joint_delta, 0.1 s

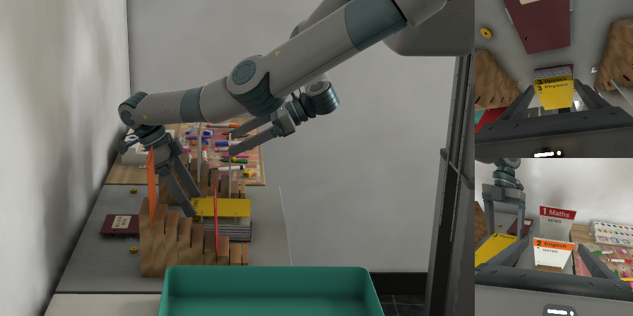R joints 32 44 -100 127 -37 -89 100, 465 -189 164, 88 0 -47, -1 -100 0, 128. L joints 53 -4 -63 37 61 -100 34, 565 4 76, -48 3 -88, -5 -100 0, 104. Torso joints 901. Base. Camera 477 1567 760, -1 -94 -34, -100 1 1

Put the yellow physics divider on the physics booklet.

R500500500500500500500501 L495506501517500496509492 B500500500
